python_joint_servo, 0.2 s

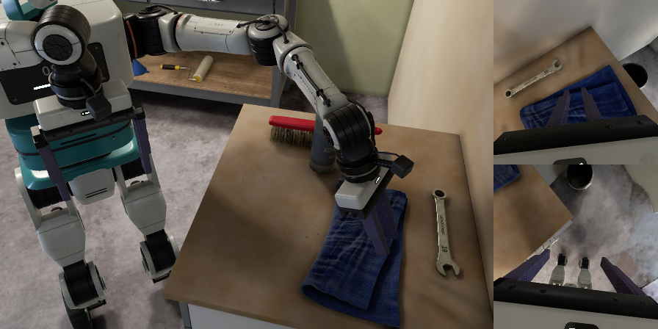R joints 121 5 -93 73 -61 99 -111, 440 19 1104, 0 0 -100, 0 -100 0, 128. L joints 103 38 -110 49 86 -70 40, 692 453 962, 35 27 -90, 45 -89 -9, 30. Torso joints 326. Camera 1012 -12 1620, -65 34 -68, 46 89 0
right.servo_j([2.106, 0.095, -1.626, 1.275, -1.058, 1.720, -1.938])
right.gripper.move(0.128)
left.servo_j([1.795, 0.656, -1.922, 0.861, 1.493, -1.223, 0.691])
left.gripper.move(0.030)
torso.move(0.326)

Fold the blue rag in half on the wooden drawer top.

left.servo_j([1.762, 0.528, -1.922, 0.795, 1.429, -1.205, 0.891])
